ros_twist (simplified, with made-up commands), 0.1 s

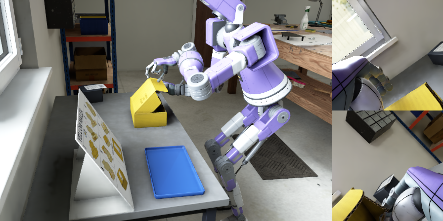R 502 -82 112, 94 33 -12, 34 -94 8, 0, tips 14 37 124, 22 52 126, 6 51 124, -10 43 56. L 494 -3 202, 42 0 -91, -91 0 -42, 42, tips 15 -19 124, 23 -76 125, 7 -76 125, -10 -40 66. Base. Camera 728 1490 655, -18 -90 -39, -98 19 2

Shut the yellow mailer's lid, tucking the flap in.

right_twist: {linear: {x: 0.000, y: 0.000, z: 0.000}, angular: {x: 0.00, y: 0.00, z: 0.00}}
right_gripper: {position: 0.000}
right_thumb: {thumb_x: 0.000, thumb_y: 0.000, thumb_z: 0.000}
right_index: {index_x: 0.000, index_y: 0.000, index_z: 0.000}
right_middle: {middle_x: 0.000, middle_y: 0.000, middle_z: 0.000}
right_ring: {ring_x: 0.000, ring_y: 0.000, ring_z: 0.000}
left_twist: {linear: {x: 0.001, y: 0.000, z: -0.014}, angular: {x: -0.01, y: 0.03, z: -0.05}}
left_gripper: {position: 0.043}
left_thumb: {thumb_x: 0.000, thumb_y: 0.000, thumb_z: 0.000}
left_index: {index_x: 0.000, index_y: 0.000, index_z: 0.000}
left_middle: {middle_x: 0.000, middle_y: 0.000, middle_z: 0.000}
left_ring: {ring_x: 0.000, ring_y: 0.000, ring_z: 0.000}
cmd_vel: {linear: {x: 0.000, y: 0.000}, angular: {z: 0.00}}
